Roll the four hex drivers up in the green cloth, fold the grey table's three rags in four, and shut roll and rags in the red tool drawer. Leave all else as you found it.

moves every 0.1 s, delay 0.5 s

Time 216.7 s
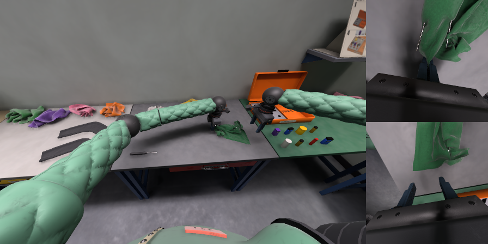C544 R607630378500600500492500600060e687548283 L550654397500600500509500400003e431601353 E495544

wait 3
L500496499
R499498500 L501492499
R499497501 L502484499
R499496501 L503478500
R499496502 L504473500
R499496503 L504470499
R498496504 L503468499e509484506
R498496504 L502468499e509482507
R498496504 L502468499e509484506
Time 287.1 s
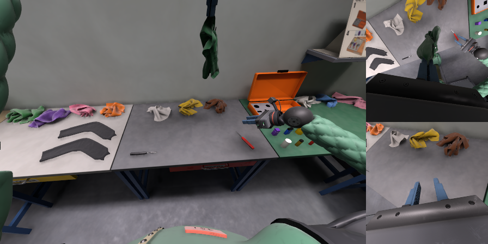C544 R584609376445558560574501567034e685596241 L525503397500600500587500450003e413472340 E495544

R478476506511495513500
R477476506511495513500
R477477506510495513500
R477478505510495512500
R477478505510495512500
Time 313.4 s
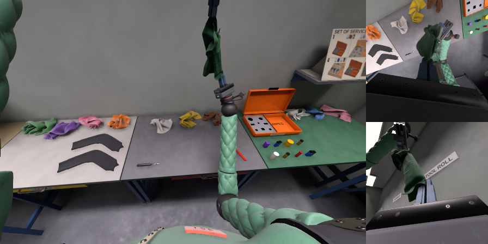C544 R547557411466415540577499564002e556675285 L526503396500600500586500450003e416472339 E495544

R501503499e498500502
R501503499e498499502
Re498498503
R500501500
R500501500
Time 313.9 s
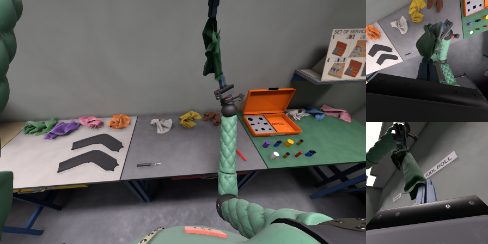C544 R548559412466415540577499564002e556675285 L526504396500600500586500450003e416472339 E495544

hold
hold
hold
hold
R500498498498500499500 L498497498
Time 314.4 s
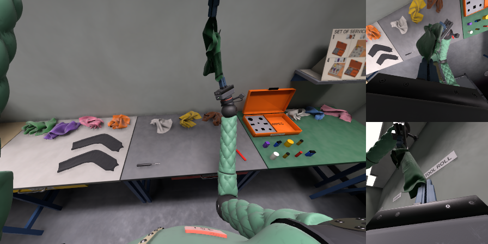C544 R548559412466415540577499564002e556675285 L526504396500600500586500450003e416472339 E495544

R500497497497500497500 L497499497
R501494495494499495500 L495501497500501499500
R501491494492498492500 L493503497500502499500
R501488493490497490500e574492502 L492506497500502500500
R501487492488496489500e584485503 L491509497500502500500
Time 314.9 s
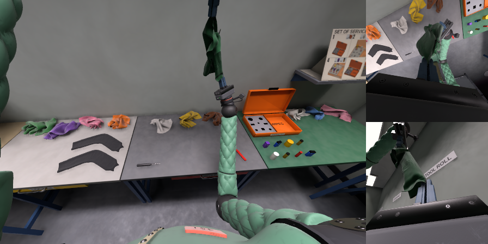C544 R548559412465415541577499564002e557675284 L526504396500600500586500450003e416472339 E495544

R500489492488496489500e585479503 L490511497500502500500
R500491493489497490500e585472504 L489511498500502500500
R499493495490497490500e583466505 L488512498500502500500
R499494495491497490500e582458505 L488512498500502499500
R499496495491497490500e576453505 L488512497501502498500
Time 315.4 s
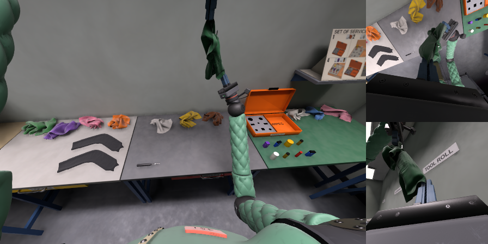C544 R549555410453428551574499567002e587672283 L523507395500600500585500447003e412474339 E495544

R499497495491497490500e572448505 L487512497501502497500
R499497495492497490500e569441506 L485513497500502497500
R499496495492497490500e563436506 L484514497500502497500
R499497495491497489500e553438505 L483516497500502497500
R500497496491497489500e544439506 L481518497501502497500
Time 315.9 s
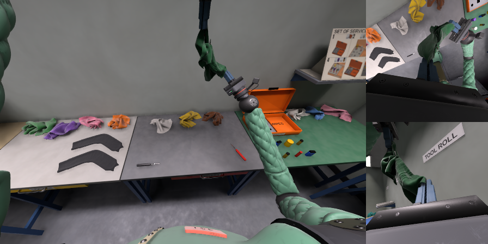C544 R549553408439447559570499571002e631653283 L518514395501600500583499444003e404478340 E495544

R499498496491497489500 L481520497501502497500
R499498495490497488500 L479522497500502497500
R498498494489497487500e518462506 L479524497500502496500
R498499494489497488500e512468508 L480525497500503496500
R499499494489497487500e509472509 L483527497501503496500e482521501
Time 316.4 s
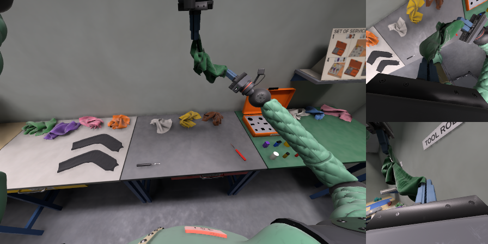C544 R549553406428468562566498575002e665618284 L510522395506600501581495441003e392484339 E495544

R500500495489496487500e506477510 L485527497501503496500
R500501495489496487500 L489527497501502496500
R499502495490496487500 L493528497500502496500
R499502494491496487500 L497529498501503494500
R499503494491496486500 L499531499502504492500
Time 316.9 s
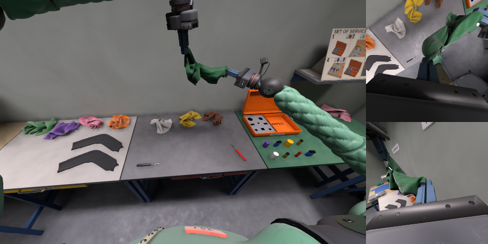C544 R550553405421495561562499579002e676597285 L501536394513599501578491438003e380493338 E495544

R499503494491496485500 L500531499503504490500e487530503
R498503494491496485500 L501533498502504490500
R497503494492496486500 L501534497502504490500
R497504494492497486500 L502536497502503489500
R497505494492496485500 L503536498503503489500e488539502
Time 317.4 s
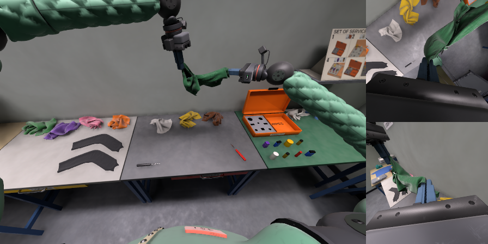C544 R550555403419524554556499583002e678587290 L498551394522598502573485434003e371505339 E495544

R497505494492496485500 L502537498503504489500e490536501
R497505494492496486500 L502537497503504490500
R497505494491496486500 L502538497502504490500
R496504494491496485500 L503536497503504490500
R497504495492496485500 L503535498503504489500
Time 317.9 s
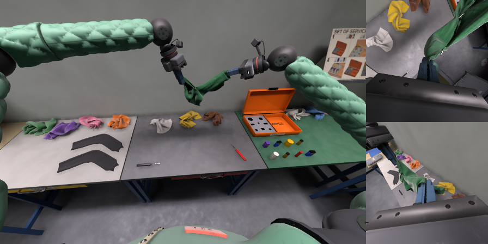C544 R550558400426551543550498587002e676582299 L499570393539592504565475429003e363522338 E495544

R497504495494496486500 L506533498504503487500e493542497
R497504494494495487500 L511534498505504486500e496542498
R497504494495494487500e483497525 L519531498506504485500
R497504495495493487500e481494526 L527532499506504485500
R496502496495494487500 L536530500506504484500
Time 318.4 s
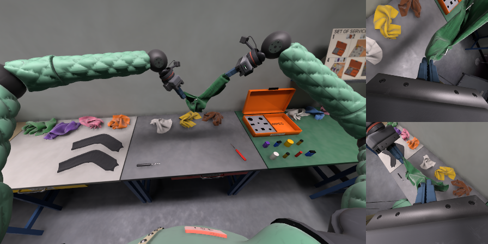C544 R549562398439574529543500590002e670578312 L501589393555583504555468423003e356540336 E495544

R496506495495494487500 L539532500506504485500
R496504496496494488500 L539528500506504486500
R496503496497495489500 L535523500505503487500
R496502496498497493500 L525516499503502491500
R497500496498498495500 L516509498502501494500
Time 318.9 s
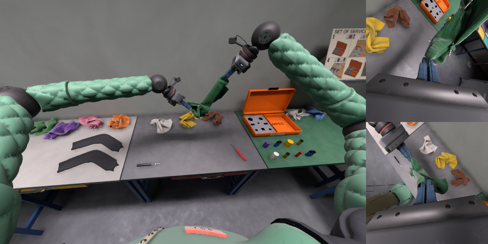C544 R548565396456588516533500594002e663574322 L513607393575566507540463416003e357560336 E495544

L507501499502500497500
hold
hold
R499498499
L499499499
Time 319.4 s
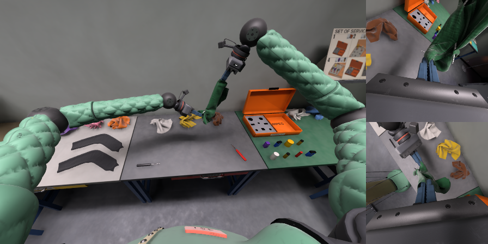C544 R547567395469595508526500596002e657572329 L529618393586551506529463412003e366580337 E495544

hold
hold
L500499499
hold
hold
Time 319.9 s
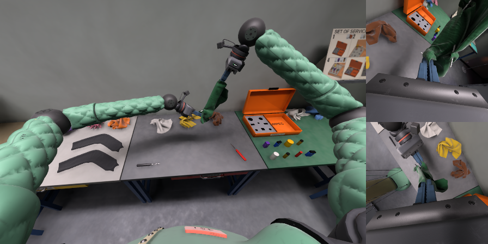C544 R547567395470595507526501597002e657572330 L529618393586550507529463411003e366581338 E495544

hold
hold
hold
hold
hold
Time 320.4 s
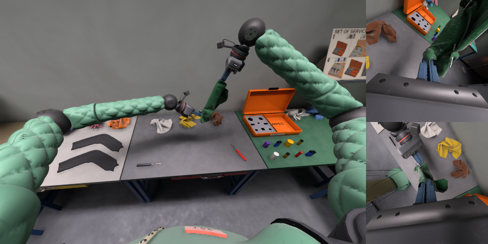C544 R547567395470595507526501597002e657572330 L529618393586550507529463412003e367581338 E495544

hold
hold
hold
L499498498500500500517
hold
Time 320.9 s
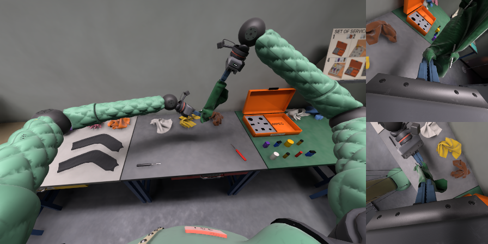C544 R547567395470595507526501597002e657572330 L529618393586550507529463412003e367581338 E495544

hold
hold
L499499499500500500510
hold
hold
hold
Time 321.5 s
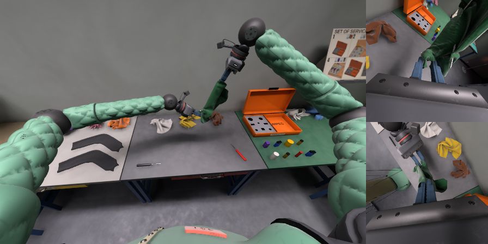C544 R547567395470595507526501597002e657572330 L529618393586550507529463412020e366581338 E495544

L499498498
L496497498
L492495498
L485491497
L479487497501500500503e488499492
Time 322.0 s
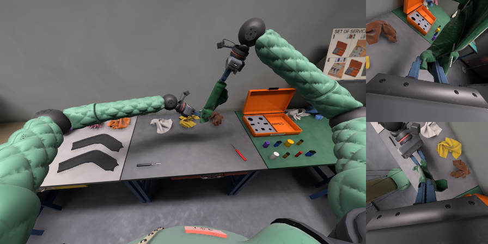C544 R547567395470595507526501597002e657572330 L529618393586550507529463412030e366581338 E495544

L478483498503502498500e487502490
L481480499506503496506
L486480503509504494500
L489479508512505493503
L492480511512506493500
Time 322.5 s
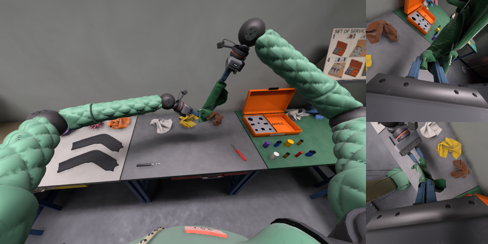C544 R546567395470595507526501597002e657572330 L524616393586550507529463412030e362580335 E495544

L494481513511505493500
L496485511508503494500
L498491506505502496500
L499494502503501498500
hold
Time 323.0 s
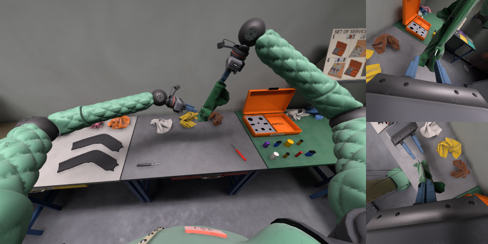C544 R547567395470595507526501597002e657572330 L517606396591540508519476405039e357586329 E495544

hold
hold
hold
hold
hold
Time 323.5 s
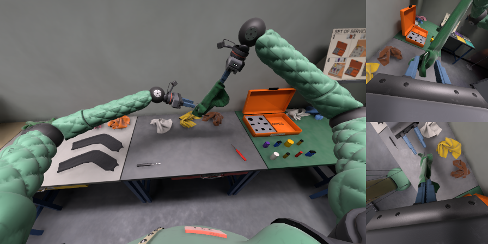C544 R547567395470595507526501597002e657572330 L516602400594534507514483402039e358591328 E495544

hold
hold
hold
hold
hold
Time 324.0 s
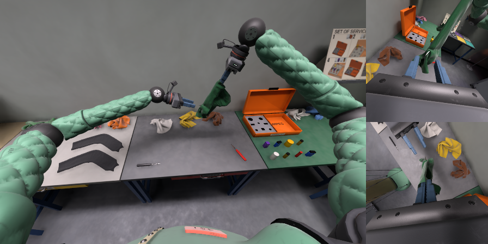C544 R547567395470595507526501597002e657572330 L516602400594534507514483402039e358591328 E495544

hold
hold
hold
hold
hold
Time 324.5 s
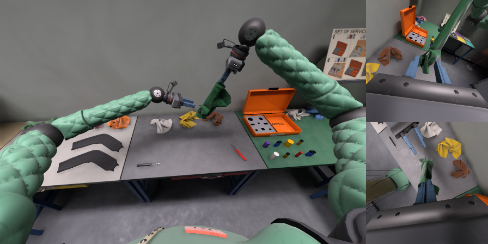C544 R547567395470595507526501597002e657572330 L516602400594534507514483402039e358591328 E495544

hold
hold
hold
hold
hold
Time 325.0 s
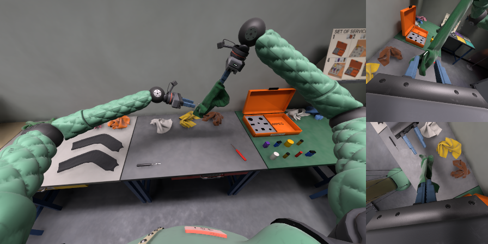C544 R547567395470595507526501597002e657572330 L516602400594534507514483402039e358591328 E495544

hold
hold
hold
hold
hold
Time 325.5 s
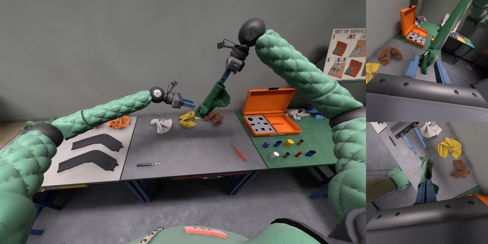C544 R547567395470595507526501597002e657572330 L516602400594534507514483402039e358591328 E495544

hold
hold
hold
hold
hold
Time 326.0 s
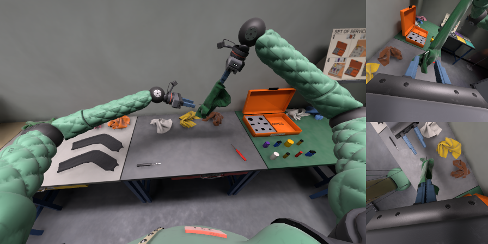C544 R547567395470595507526501597002e657572330 L516602400594534507514483402039e358591328 E495544

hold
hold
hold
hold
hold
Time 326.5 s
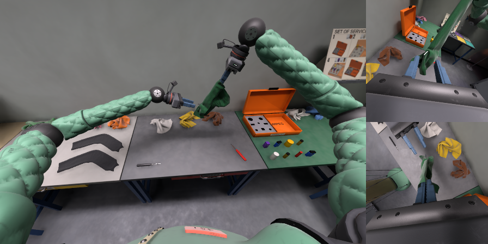C544 R547567395470595507526501597002e657572330 L516602400594534507514483402039e358591328 E495544

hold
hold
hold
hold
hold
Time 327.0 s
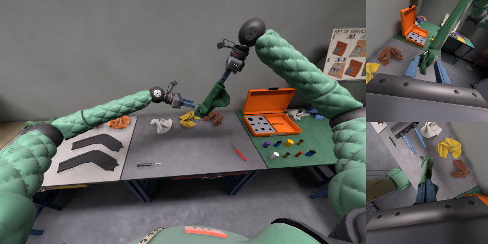C544 R547567395470595507526501597002e657572330 L516602400594534507514483402039e358591328 E495544

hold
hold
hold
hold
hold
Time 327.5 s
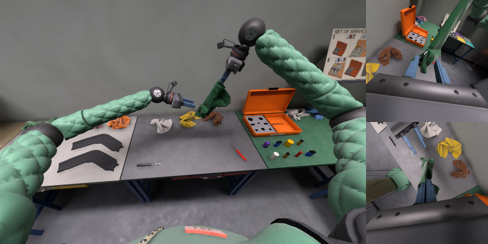C544 R547567395470595507526501597002e657572330 L516602400594534507514483402039e358591328 E495544

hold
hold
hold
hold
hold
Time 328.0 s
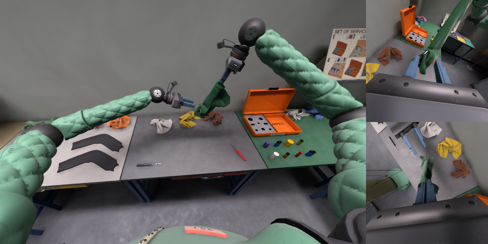C544 R547567395470595507526501597002e657572330 L516602400594534507514483402039e358591328 E495544

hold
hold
L497501500502500499503
L495506501503501498507
L492513503505501496500e505527491
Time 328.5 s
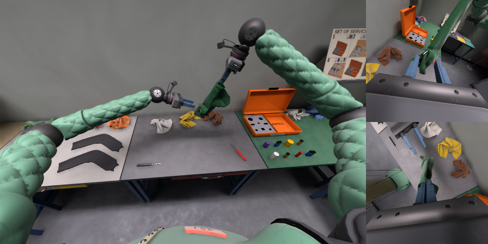C544 R547567395470595507526501597002e657572330 L516602400594534507514483402039e358591328 E495544

L491519504507502494507e507537487
L491524506509502492500e512548483
L494527508509503491503e519555481
L497528508508504490500e526555483
L501527507506505490500
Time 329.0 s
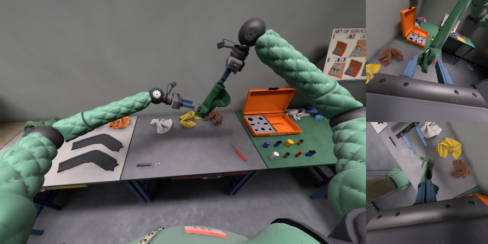C544 R547567395470595507526501597002e657572330 L515605401595531508512487402046e358596326 E495544

L508526507503507490500
L513525507501508490504
L517522507500508491500
L518518505500507493500e541522507
L514512503500505495500e532513508
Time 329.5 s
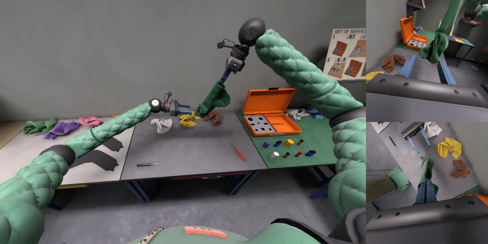C544 R547567395470595507526501597002e657572330 L513619405599516505505499400056e366620317 E495544

L509507502500503496500e523508507
Le515504505
hold
L499498499
hold
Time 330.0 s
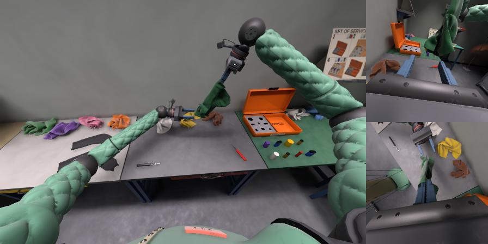C544 R547567395470595507526501597002e657572330 L520630408600502492492500400060e383634316 E495544

hold
R499497499 L499497499500500499500
R499495499 L499495498500501498495
R499492498 L500492497499501495500
R499490498 L500489496499501493491
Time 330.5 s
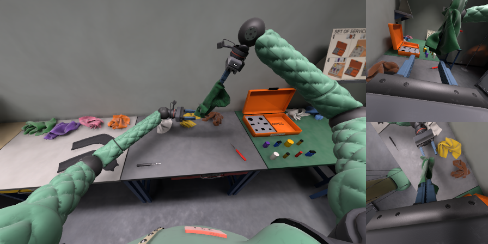C544 R546567395470595507526501597002e657572330 L522631409600500491491500400060e386636316 E495544

R498488498 L500488495499501491500
R498486499 L500484495499501489495
R499486499 L501485495499501489500
R500486499 L501484495499501489496
R499486498 L501485495499501489500
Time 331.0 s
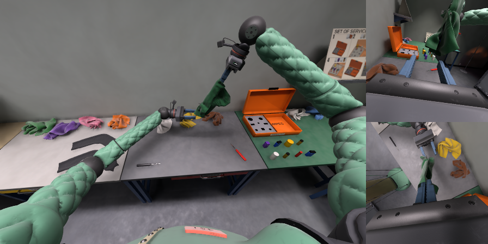C544 R547565395470595507526501597002e656571330 L522629408599494490490499401050e388638315 E495544

R498485498 L500485494499501488495e526518493
R498486498e497492505 L499484495498501488500e533521490
R498486498e499488503 L500485495498501488495e538523488
R499485498 L500484495499501489500e536518491
R499486498 L500485494499501489495e534516492
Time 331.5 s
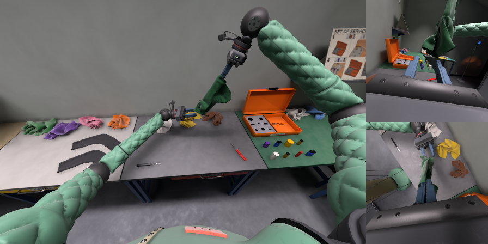C544 R547559395470595507526501597002e655569332 L523622406596476488488499401041e395646311 E495544

R499486499e497493505 L500484495499501489500e533514493
R499486499e499490503 L500486495498501489496e536514492
R499487499e498492503 L498486496499501490500e534511494
R498488499 L499489495499501491500e532509494
R498492498 L499490497499501493500
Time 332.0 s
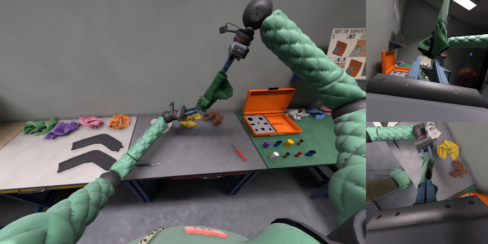C544 R546553395470595507526501597002e655563334 L523614405589457487486500401026e409656304 E495544

R498494498 L499494497499501495500
L498496499
hold
hold
hold
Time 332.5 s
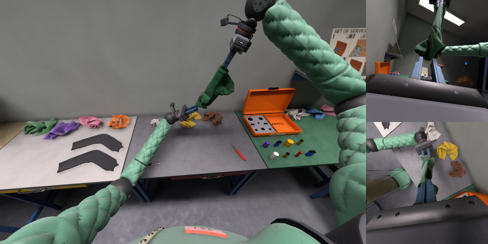C544 R546547395470595507526501597002e654559335 L523609403581443487484500401022e422662298 E495544

hold
hold
L499498498
hold
hold
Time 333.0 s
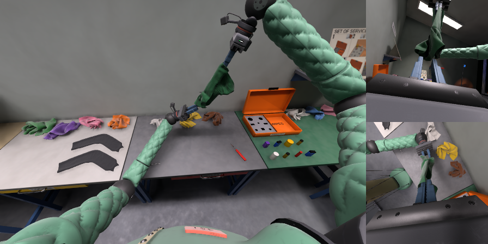C544 R546547395470595507526501597002e654559335 L523609403580441487483500401022e423663298 E495544

L499498499
hold
hold
hold
hold
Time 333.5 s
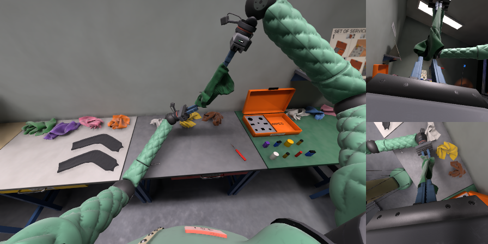C544 R546547395470595507526501597002e654559335 L523608403580441487483500401022e423663298 E495544

L500498498
L501497498500501499500
L503496498500502499500e512497507
L504495499500503499500e517498507
L506494498500504498500
L506494498500504498500
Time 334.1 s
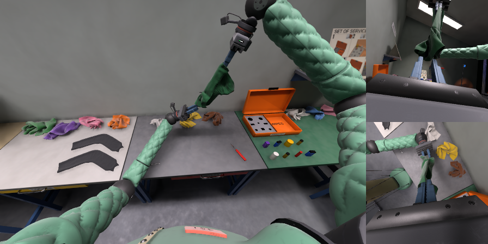C544 R546547395470595507526501597002e654559335 L523608403580441487483500401022e423663298 E495544

R499497499 L507492498500504497500
L506493498500504498500e520496509
L506493498499505498500
L506493498499505498500
L507492498
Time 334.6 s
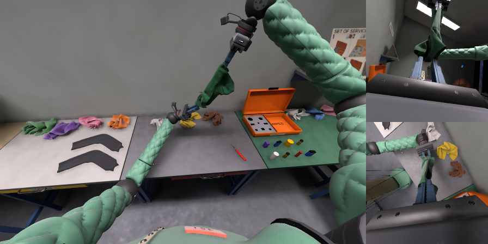C544 R546547395470595507526501597002e654559335 L525607403578439483479500402022e429662300 E495544

L506494497500502499500
R498498498 L505493497
L505493497
L506492497
L506492497
